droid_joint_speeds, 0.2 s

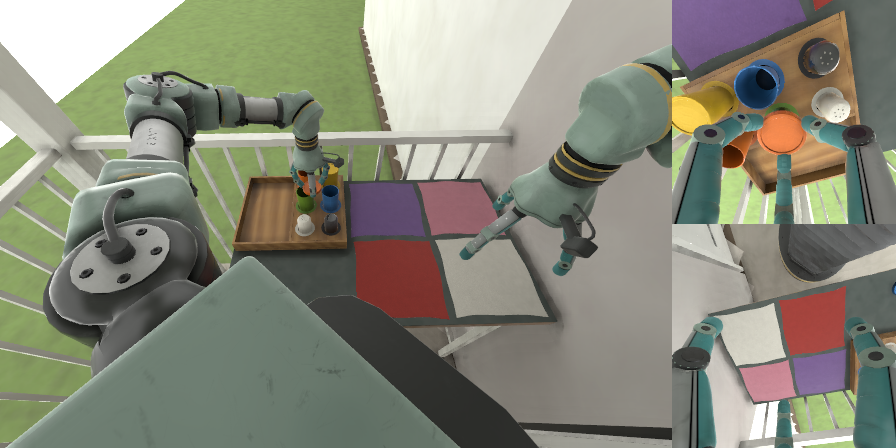R joints 97 16 -85 100 -122 118 136, 453 -12 341, 0 0 -100, 0 100 0, 142, tips 0 -82 147, 71 41 147, -71 41 147. L joints 83 69 -102 90 -117 85 -132, 455 479 149, 0 -1 -100, -63 -78 1, 50, tips 0 31 146, 30 -17 146, -29 -17 146. Torso joints 453. Base. Head 41 53. Camera 79 50 702, 45 40 -80, 66 -75 0

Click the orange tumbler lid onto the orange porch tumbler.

[0.00, 0.00, 0.00, 0.00, 0.00, 0.00, 0.00, 0.00, 0.000, 0.000, 0.000, 0.000, 0.000, 0.000, 0.000, 0.000, 0.000, -0.02, -0.16, 0.02, -0.71, 0.20, -0.02, -0.65, 0.75, 0.000, 0.000, 0.000, 0.000, 0.000, 0.000, 0.000, 0.000, 0.000, 0.000, 0.000, 0.000, 0.00, 0.00, 0.00]
